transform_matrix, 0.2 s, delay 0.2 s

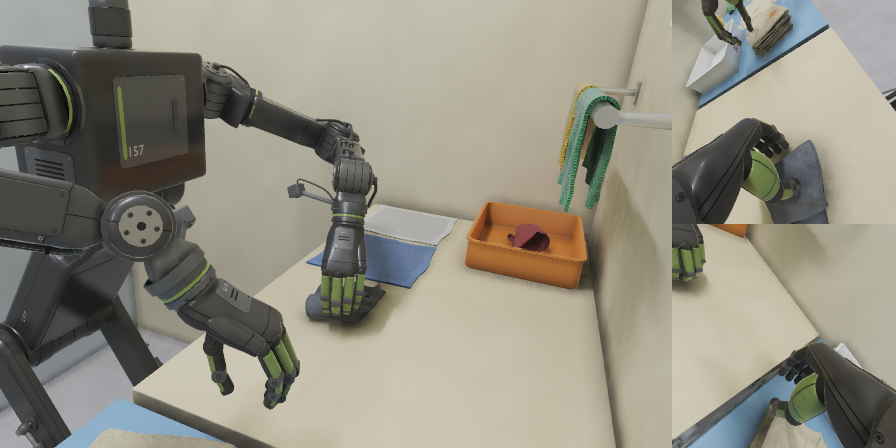R 456 -257 929, 1 0 -100, 89 45 1, 34, tips 15 22 124, 21 71 125, 4 71 126, -12 72 121, -27 73 109. L 413 87 865, -6 17 -98, -29 94 18, 46, tips 15 -16 124, 21 -77 125, 4 -78 125, -13 -78 122, -28 -79 109. Base. Camera 712 -644 1293, -36 87 -34, 92 40 5
right matrix: -0.449 0.894 0.006 0.456 0.894 0.449 0.002 -0.257 -0.001 0.006 -1.000 0.929; gripper: 0.034; thumb: 0.015 0.022 0.124; index: 0.021 0.071 0.125; middle: 0.004 0.071 0.126; ring: -0.012 0.072 0.121; little: -0.027 0.073 0.109
left matrix: -0.957 -0.285 -0.060 0.413 -0.291 0.941 0.174 0.087 0.006 0.184 -0.983 0.865; gripper: 0.046; thumb: 0.015 -0.016 0.124; index: 0.021 -0.077 0.125; middle: 0.004 -0.078 0.125; ring: -0.013 -0.078 0.122; little: -0.028 -0.079 0.109
base: 0.000 0.000 0.000

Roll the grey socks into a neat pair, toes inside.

right matrix: -0.449 0.894 0.006 0.456 0.894 0.449 0.003 -0.256 0.000 0.007 -1.000 0.929; index: 0.021 0.071 0.126; little: -0.027 0.074 0.109
left matrix: -0.955 -0.290 -0.058 0.412 -0.296 0.938 0.179 0.086 0.003 0.188 -0.982 0.841; ring: -0.013 -0.077 0.122; little: -0.027 -0.080 0.109
